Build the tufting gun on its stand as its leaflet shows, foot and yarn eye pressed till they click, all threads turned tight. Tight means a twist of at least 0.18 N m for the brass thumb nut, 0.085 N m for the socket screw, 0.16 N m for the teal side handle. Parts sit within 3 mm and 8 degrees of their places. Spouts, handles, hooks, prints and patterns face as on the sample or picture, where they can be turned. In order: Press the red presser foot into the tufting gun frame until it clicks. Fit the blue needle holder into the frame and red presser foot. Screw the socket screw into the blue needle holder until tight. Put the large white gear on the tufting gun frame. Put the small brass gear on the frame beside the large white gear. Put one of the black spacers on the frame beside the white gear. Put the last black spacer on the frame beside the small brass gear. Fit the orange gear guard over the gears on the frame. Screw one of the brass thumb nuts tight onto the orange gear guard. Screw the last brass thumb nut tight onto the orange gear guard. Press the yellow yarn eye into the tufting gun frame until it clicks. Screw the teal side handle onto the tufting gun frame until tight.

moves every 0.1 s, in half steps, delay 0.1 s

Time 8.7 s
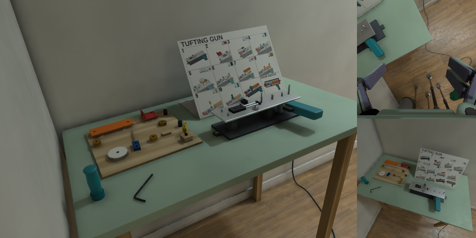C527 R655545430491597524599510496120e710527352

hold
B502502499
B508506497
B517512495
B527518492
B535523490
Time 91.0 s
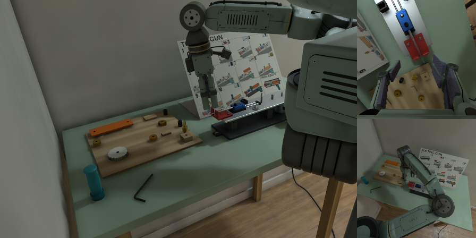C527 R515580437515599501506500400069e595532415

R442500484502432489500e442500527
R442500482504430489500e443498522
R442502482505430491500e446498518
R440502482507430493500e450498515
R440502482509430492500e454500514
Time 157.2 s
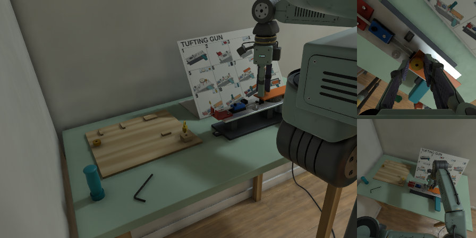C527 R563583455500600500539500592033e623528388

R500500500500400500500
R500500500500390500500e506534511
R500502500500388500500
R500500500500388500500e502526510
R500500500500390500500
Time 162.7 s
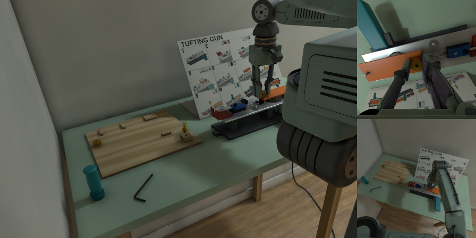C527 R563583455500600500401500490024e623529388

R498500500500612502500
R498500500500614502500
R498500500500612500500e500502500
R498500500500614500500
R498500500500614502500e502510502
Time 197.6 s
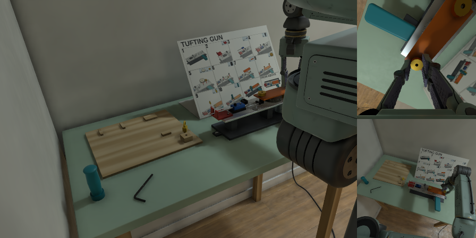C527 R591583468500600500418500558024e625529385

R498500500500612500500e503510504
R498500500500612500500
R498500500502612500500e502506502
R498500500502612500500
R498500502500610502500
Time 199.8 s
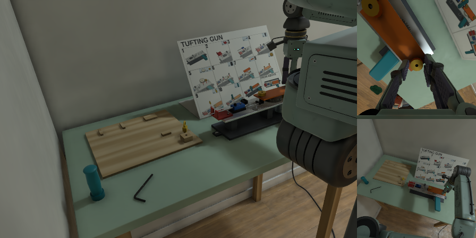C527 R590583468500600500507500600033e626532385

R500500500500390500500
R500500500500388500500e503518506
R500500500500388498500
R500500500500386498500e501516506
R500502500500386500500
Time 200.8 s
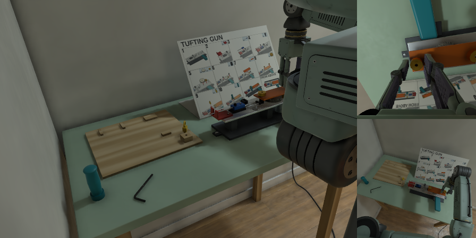C527 R590583468499600500408500462033e627541388

R500500500500388500500e501510504
R500500500500388500500
R500498500502388500500e499486496
R498500500500386500500e499484494
R500500500500386500500
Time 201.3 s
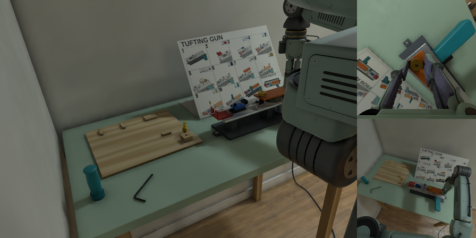C527 R590583468500600500484500401033e627541388

R500502500500388500500e501516506
R500500500500390500500e500504502
R500498500500386500500e499484494
R500500500500388500500e499490496
R500500500500388500500
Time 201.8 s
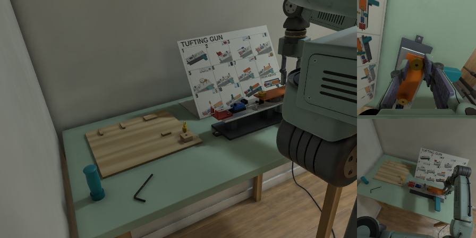C527 R590583468500600500576500435033e627540388

R498500500500392500500e502514502
R500500500502408500500
R500500500500434500467
R500502500500460500500
R500500500500480500500
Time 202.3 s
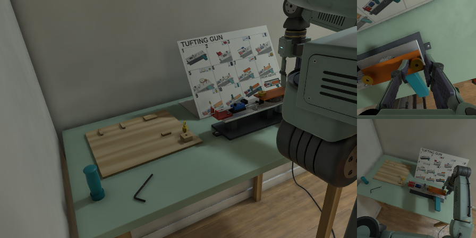C527 R590583468500600500599500514032e627543388

R500500500500494500500
hold
hold
R500500500500524500500e498490500
R500500500500550500500
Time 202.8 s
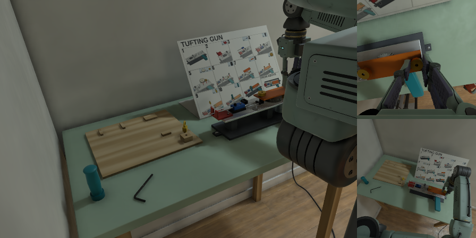C527 R590583468500600500597500523024e627543389

R500500502500580500500e499486496
R500500502500600500500
R500500502500612500500e499482494
R500500500500612500500
R500500500500614500500e497478494
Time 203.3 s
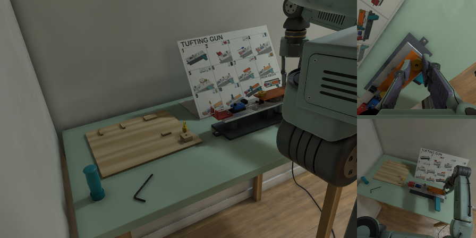C527 R590583468500600500588500453024e627540388

R500500500500612500500
R500500500500616500500e495478497
R500500500500614500500
R500500500500614500500e495476495
R500500500500612500500
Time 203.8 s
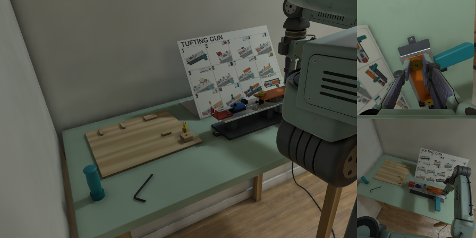C527 R590583468500600500504500400024e627535386

R500500500500612500500e493474495
R500500500500614500500
R500500500500616500500
R500500500500612500500e500498500
R500500500500612500500
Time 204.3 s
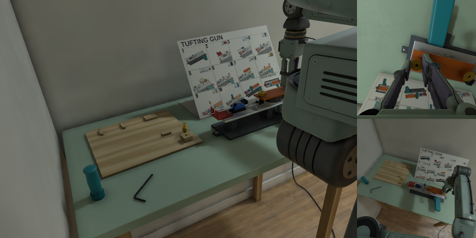C527 R590583468500600500417500445024e625530385

R500500498500614500500
R500500498500614500500e500502500
R500500500500612500500
R498500500500612500500e500502500
R498500500500612502500e502504500
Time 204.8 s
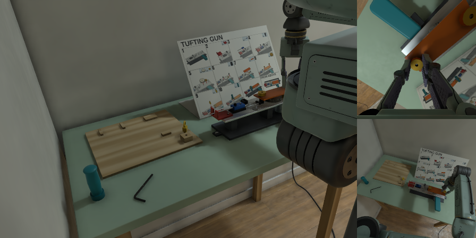C527 R591583468500600500410500543024e625529385

R498500500500612502500
R498500500500614500500e500498500
R498500500500612500500
R498500500500612500500
R498500500500614500500
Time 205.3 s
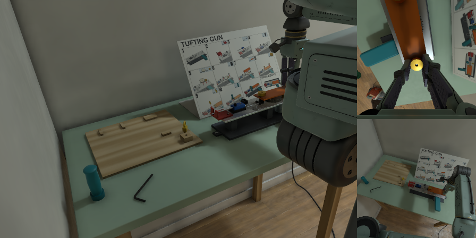C527 R591583468500600500489500599024e625529385

R498500500500608500500
R498500500500590500500e500502500
R498500500500566500510
R498500500500540500509
R498500500502520500500
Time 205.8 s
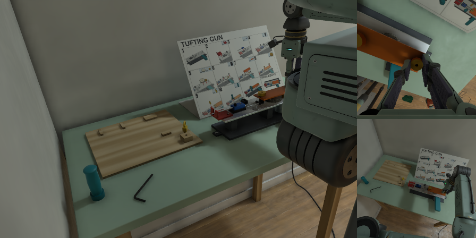C527 R590583468500600500569500573024e624527385

hold
R502500500500502500500
hold
hold
hold
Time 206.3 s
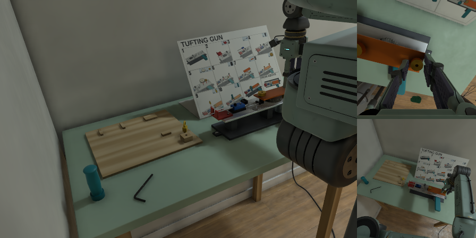C527 R590583468500600500575500566033e624527385

hold
R500500500500476500500
R500500500500450500500
R500500500500420500500
R500500502500400500500
R500502500500392500500e505524507
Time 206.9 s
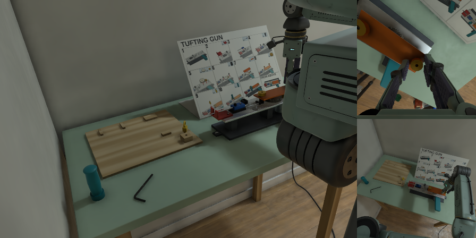C527 R590583468500600500540500592033e625530385

R500500500500388500500
R502500500500386500500e503518506
R500500500500388500500
R500500500500386498500e503516504
R500500500500386500500
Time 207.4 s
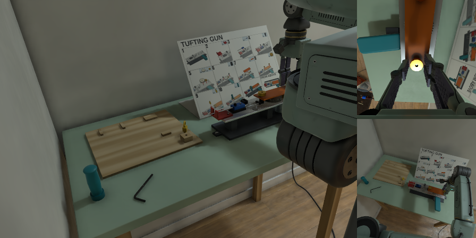C527 R590583468500600500443500582033e627536387

R500500500500386500500e503518504
R500500502500386500500
R500500500500388500500e501516506
R500502500500388500500e500506502
R500500500502386500500e499486496
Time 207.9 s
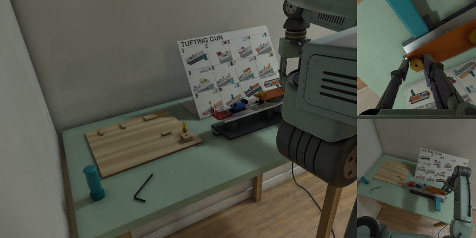C527 R590583468499600500400499494033e627541388

R500500500500388498500e498490498
R500498500500388498500
R500502500500386500500e501516506
R500500502500388500500e501496496
R500500500500388500500e499482494
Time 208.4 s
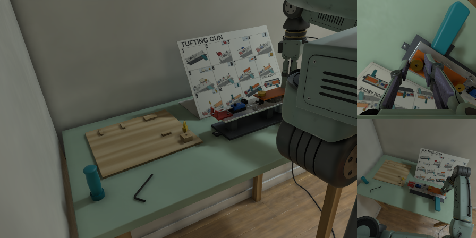C527 R590583468500600500454500411033e627542388

R498500500500388500500
R500500500500388500500e502514502
R500500500500386500500e501514504
R500498500500386500500e499488496
R498500500500386500500e499486496
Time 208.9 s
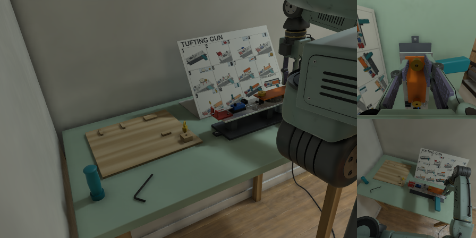C527 R590583468500600500552500415033e627542388

R500500500500388500500
R500502500500386500500e502514502
R500500500500392500500
R500500498500410500500e500508502
R500500500500432500467
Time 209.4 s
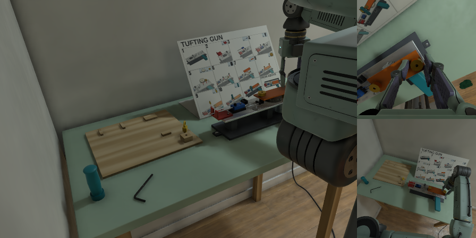C527 R590583468500600500600500497033e627542388

R500500500500460500500
R500500500500482500500
R500500500500494500500
hold
hold
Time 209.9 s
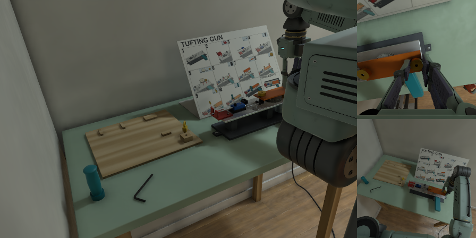C527 R590583468500600500597500523025e627544389

R500500500500524500500
R498500500500550500500e500492498
R498500500500580500500
R498500500500600500500e499482494
R500500500500612500500
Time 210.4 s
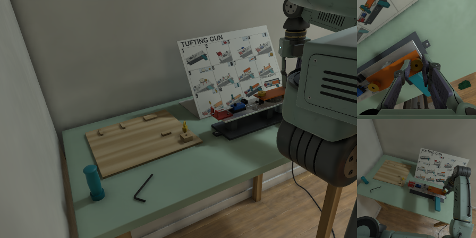C527 R590583468500600500598500481024e627543388

R500500500500612500500e499482494
R498500500500614500500
R498500500500614500500e497480494
R498500500500614500500
R500500500500614500500e497478494
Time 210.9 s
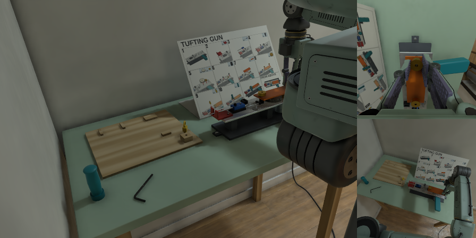C527 R590583468500600500536500407024e627538387

R500500500500614500500
R500500500500612500500e495476495
R500500500500612500500
R500500500500616500500e493472495
R500500500500614500500
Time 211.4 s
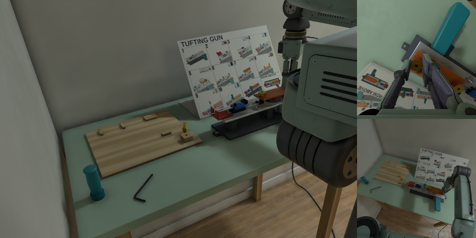C527 R590583468500600500438500421024e626533386

R500500500500614500500
R500500500500614500500e498498500
R500500500500614500500
R500500500500614500500e500502500
R500500500500614500500e502504500
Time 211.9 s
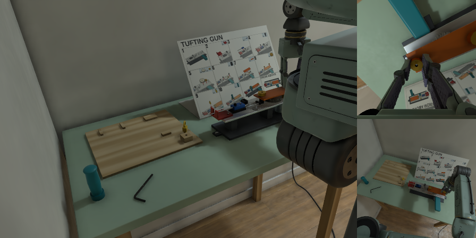C527 R590583468500600500401500512024e625529385

R500500500500614500500
R500500500500614500500e500498500
R500500500500614500500e502504500
R500500500500614500500
R500500500500614500500e500498498
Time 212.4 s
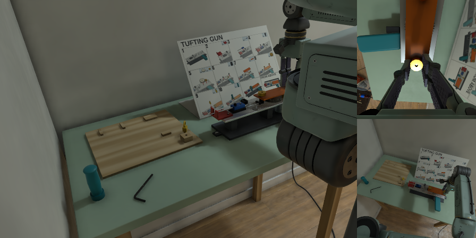C527 R590584468500600500460500592024e625530385

R500500500500614500500
R500500500500612500500
R500500500500608500500
R500500500500590500500
R500500500500566500510
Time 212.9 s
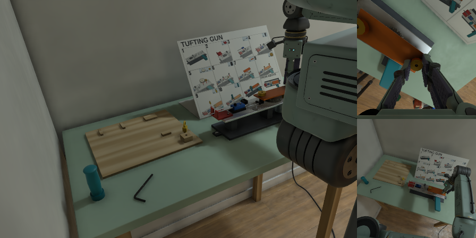C527 R590584468500600500555500584024e624527385

R500500500500542500509
R498500500500520500500
hold
R500500500
hold
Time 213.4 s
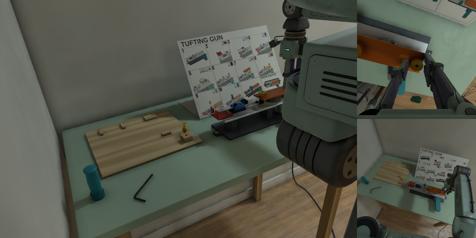C527 R590584468500600500575500566033e624526385

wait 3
R500500500500478500500
R500500500500450500500e504508499
R500500500500420500500
R500500500500400500500e507522505
R500500500500390500500
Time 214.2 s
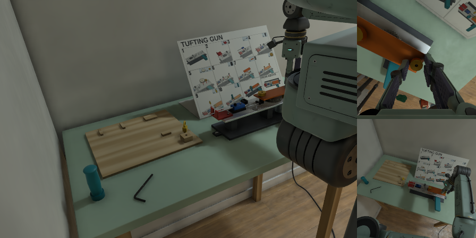C527 R590583468500600500549500587033e625528385

R500500500500388500500e507522503
R500500500500386500500
R500500500500386500500e505522505
R500502500500388500500
R500500500500386500500e503520506
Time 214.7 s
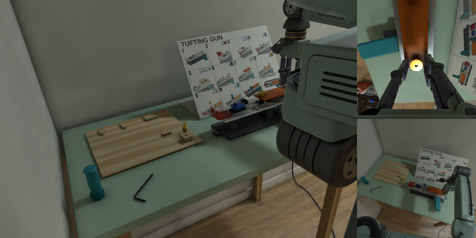C527 R590583468500600500453500588033e626534386

R500500500500386498500
R500500500500388498500e501516506
R500502500500388500500
R500500500500388500500e502512502
R500500500500388500500
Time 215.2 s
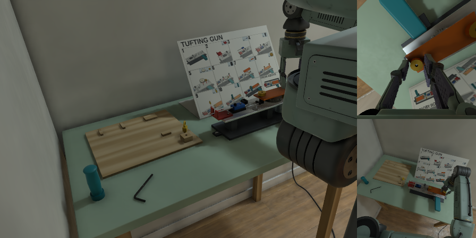C527 R590583468500600500400500504033e627540388

R500500500500386500500e500506502
R500500502500388500500e498488498
R500500500500386500500e498488498
R500500500500388500500
R500500500500388500500e501516506
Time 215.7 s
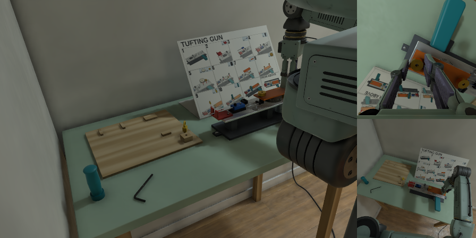C527 R590583468500600500444500417033e627540388

R498500500502388500500e500496500
R498500500500388500500e499482494
R500500500500388500500
R500500500500386500500e500508502
R500502500500388500500
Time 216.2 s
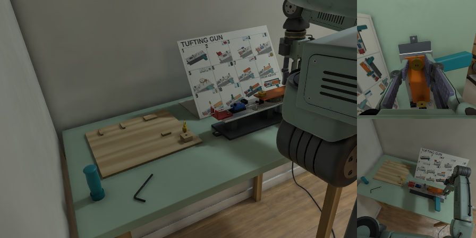C527 R590583468500600500542500409033e627541388

R500498500502386500500e500492498
R500500500500386500500e499486496
R500500498500392500500e500494498
R500500500500410500500
R500500500500432500467
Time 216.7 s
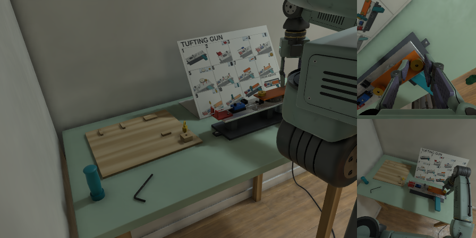C527 R590584468500600500599500487033e627541388

R500500500500460500500
R500500500500480500500
R500500500
hold
hold
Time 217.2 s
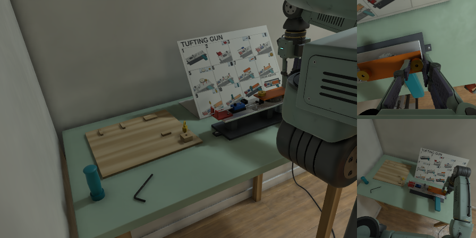C527 R590584468500600500597500522025e627543388

hold
hold
R500500500500524500500e500492498
R500500500500550500500
R500500500500580500500e499486496
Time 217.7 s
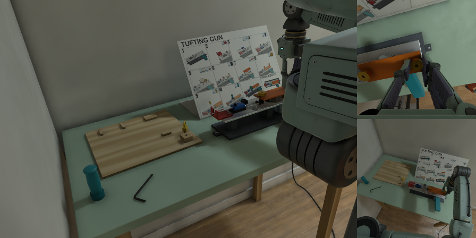C527 R590584468500600500599500516024e627542388

R500500500500600500500e499480494
R500500500500610500500
R500500500500614500500e497480494
R500500500500614500500
R500500500500612500500e497480494
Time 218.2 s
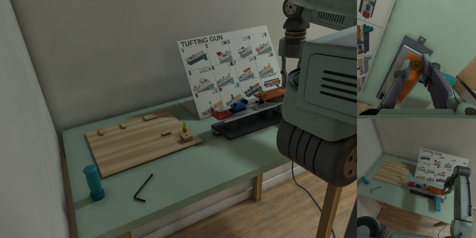C527 R590584469500600500575500434024e627538387

R498500500500616500500
R498500500500614500500e495476495
R498500500500612500500
R498500500500612500500e493474495
R498500500500614500500
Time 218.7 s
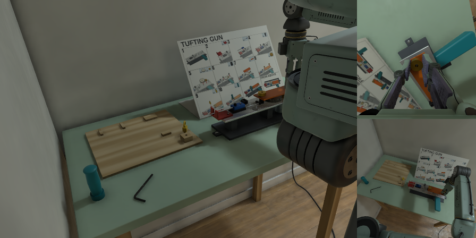C527 R591584468500600500483500401024e626533386

R498500500500612500500
R498500500500612500500e500498498
R498500500500612500500
R498500500500614500500e500502500
R498500500500612500500
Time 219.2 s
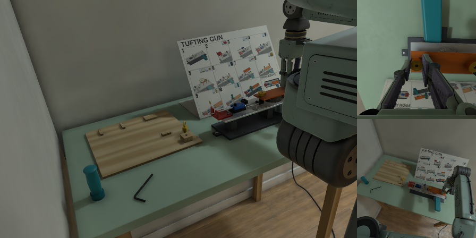C527 R591584468500600500407500464024e625529385

R498500502500614500500
R498500502502614500500e502502500
R498500502502614500500
R498500502500614500500
R498500502500612500500e500502500
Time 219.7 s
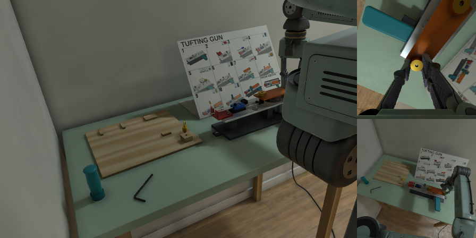C527 R590584468500600500421500562024e625529385

R500500502500612500500e504510499
R500500502500614500500
R500500502502616500500e502506500
R500500502502616500500
R500500500500610500500
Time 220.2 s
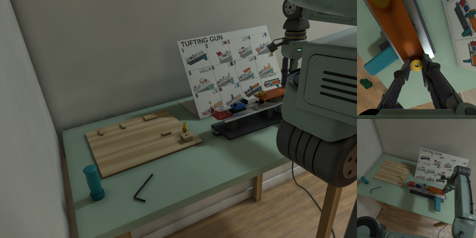C527 R590584468500600500511500599024e625530385

R500500500500588500500
R500500500500566500510
R500500500500540500509
R500500500500520500500
hold
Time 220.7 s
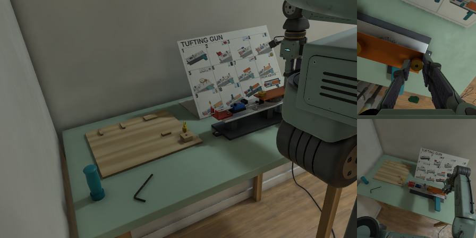C527 R590584468500600500574500568029e624528385

R500500500500502500500
Re499492496
hold
hold
hold
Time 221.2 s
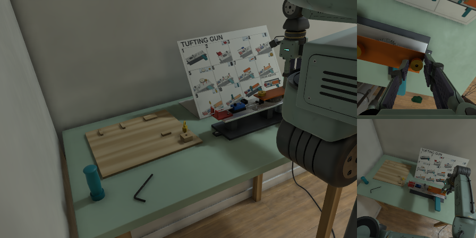C527 R590584468500600500576500565033e624527385

R500500500500476500500
R500500500500450500500
R500502500500424500500e507518503
R500500500500402500500
R500500500500390500500e507522503
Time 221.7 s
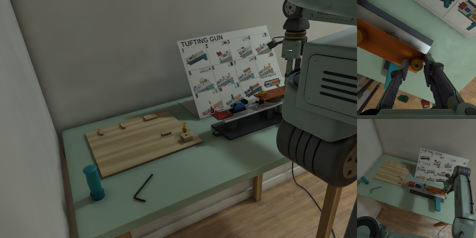C527 R590584468500600500552500586033e625529385

R502500500500392500500
R500500500500388500500e505522505
R500500500500388500500
R500500500500388500500e503520506
R500502500500388498500
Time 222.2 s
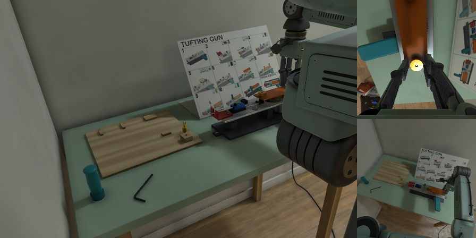C527 R590584468500600500457500590033e627535386

R500500502502388500500e503516504
R500500500500388500500
R502500500500390500500e502514502
R500502500500390500500
R500500500500390498500
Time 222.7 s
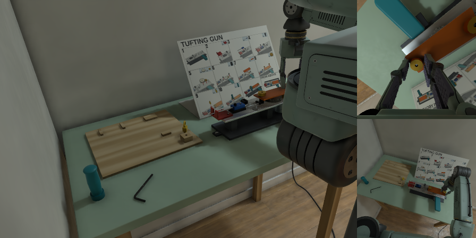C527 R590584468500600500401499511033e627540387

R498500500500390498500e500496498
R498500500500390500500e497480496
R500498500500390500500
R500500500500390500500e501512504
R500502502500390500500
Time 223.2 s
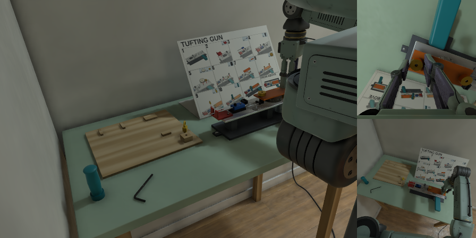C527 R590584468500600500436500423033e627541388

R500500500500412500500e500498500
R500500500500434500467e499476492
R500498500500462500500
R500500500500480500500
hold
